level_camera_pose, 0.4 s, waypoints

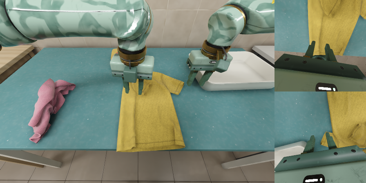R 227 290 302, 0 100 0, -100 0 1, 37. L -12 273 247, 0 100 0, 99 0 -14, 34. Base. Head 0 49. Camera 418, 0 75 66, 100 0 0
R557573325500600500400500501037 L497568312500600500599500486034 B500500500 E500500

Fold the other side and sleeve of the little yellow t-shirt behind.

R560581347500600500400500501037 L526580290500600500600500497034
